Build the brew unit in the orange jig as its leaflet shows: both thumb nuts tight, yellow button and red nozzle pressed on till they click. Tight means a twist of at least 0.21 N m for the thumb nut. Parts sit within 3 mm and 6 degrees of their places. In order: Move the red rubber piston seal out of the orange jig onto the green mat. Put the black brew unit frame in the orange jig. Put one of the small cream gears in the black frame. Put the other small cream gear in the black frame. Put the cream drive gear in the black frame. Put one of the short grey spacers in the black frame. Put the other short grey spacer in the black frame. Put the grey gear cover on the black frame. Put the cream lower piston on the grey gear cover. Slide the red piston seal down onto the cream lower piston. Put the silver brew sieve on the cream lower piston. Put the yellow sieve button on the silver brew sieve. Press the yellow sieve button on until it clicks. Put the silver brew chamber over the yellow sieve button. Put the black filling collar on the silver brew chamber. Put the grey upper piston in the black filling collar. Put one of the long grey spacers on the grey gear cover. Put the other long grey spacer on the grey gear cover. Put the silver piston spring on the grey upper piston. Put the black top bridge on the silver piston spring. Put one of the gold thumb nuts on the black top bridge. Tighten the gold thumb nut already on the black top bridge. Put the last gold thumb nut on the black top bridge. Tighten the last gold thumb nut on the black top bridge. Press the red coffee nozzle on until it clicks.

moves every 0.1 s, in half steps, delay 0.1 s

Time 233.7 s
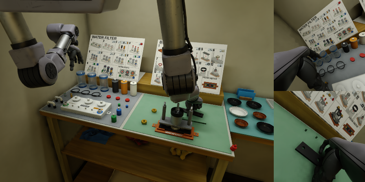C528 R579642453508600497550499586024t516519608i523573609m505544574r489540566l473538559e533554370 L417583484500600500487500401096t515512623i526395624m505394625r484394622l460398603e421554383

Rt500503500
Rt500497500i500496500
Rt500497500i500496500
Ri500496500
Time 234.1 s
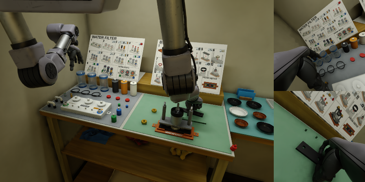C528 R579642453508600497550499586019t516521608i523567609m505544574r489540566l473538559e533554370 L417583484500600500487500401096t515512623i526395624m505394625r484394622l460398603e421554383

Rt500502500i500499500
Rt500506499i500496498m500500498r500500498l500500498
Rt501510498i500493497m500500497r500500497
R500502500i500492497m500500497r500500497l500500497
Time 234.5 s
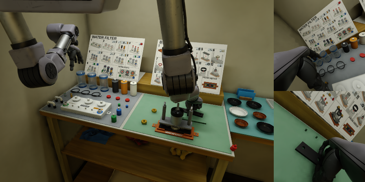C528 R578643453508600496550499586017t516523608i523566609m505544573r489540565l473538558e533554370 L417583484500600500487500401096t515512623i526395624m505394625r484394622l460398603e421554383

Rt501510498i499491497m500500497r500500497
Rm500500497r500500497l500500498
Ri499490497m500500497r500500497l500500498
Ri499490496m500500497r500500497l500500498
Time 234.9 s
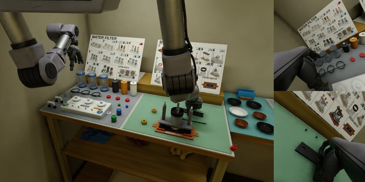C528 R578642453508600496550499586016t515524608i523566609m505544569r489540561l473538556e533554370 L417583484500600500487500401096t515512623i526395624m505394625r484394622l460398603e421554383

hold
R500494500m500500497r500501497l500501498
R500484500
R501468501m500500497l500501498
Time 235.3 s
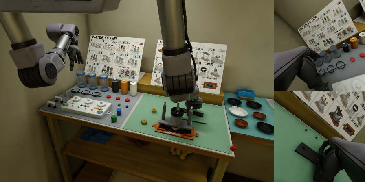C528 R578642452508600496550499586015t515524608i523566609m505544566r488541558l473538553e533554369 L417583484500600500487500401096t515512623i526395624m505394625r484394622l460398603e421554383

R500454500m500501498r500501499
R492434488500498500500
R481416474m500501499r500502499l500501499
R465418453500496500500
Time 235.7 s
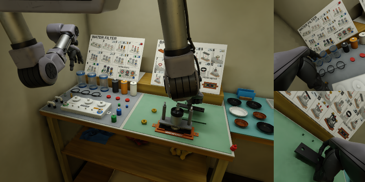C528 R577629451508600497550499587016t515524609i523566609m505545563r488542556l473539552e535553358 L417583484500600500487500401096t515512623i526395624m505394625r484394622l460398603e421554383

R453430440500492500500
R448434431499490501500
R448434429499492501500
R448434429500492500500
